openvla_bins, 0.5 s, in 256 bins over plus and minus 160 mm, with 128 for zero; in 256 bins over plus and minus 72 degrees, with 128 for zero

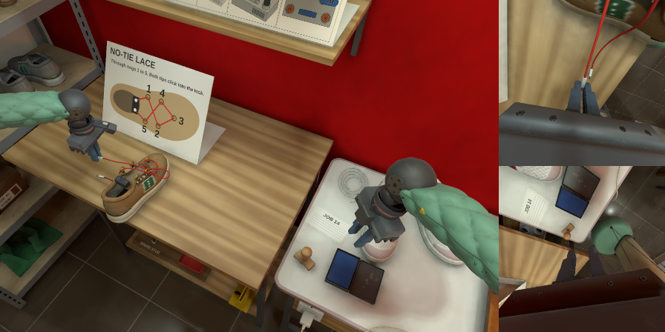R 247 161 804, -25 64 73, 21 77 -60, 24. L -484 -31 1109, -4 64 77, -31 72 -62, 6. Base. Camera 928, -1 -62 -79

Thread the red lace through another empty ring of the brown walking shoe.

127 128 128 128 128 128 55 75 116 149 134 125 134 14 128 128 128
